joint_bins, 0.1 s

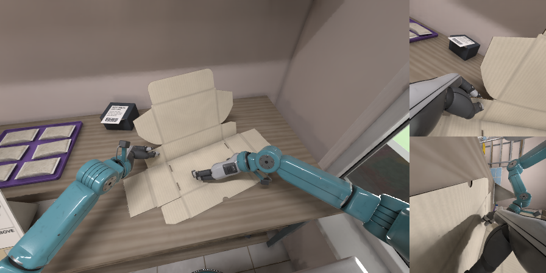R joints 27 41 -45 103 74 -37 -95, 478 -111 9, 68 22 -70, -28 96 3, 96, tips 15 -25 116, 21 119 117, 4 119 118. L joints 27 28 -37 104 21 -51 104, 546 84 59, 27 -82 -51, -81 -48 35, 0, tips 13 -46 122, 20 -56 125, 4 -59 125. Torso joints 302. Base. Head -11 48. Camera 146 -16 557, 66 -13 -74, -20 -98 0

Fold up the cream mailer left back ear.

124 136 130 146 117 126 146 255 125 127 128 127 125 129 128 126 130 127 128 128 129 128 128 128 0 128 128 128 128 128 128 128 128 128 128 128 128 128 128 128
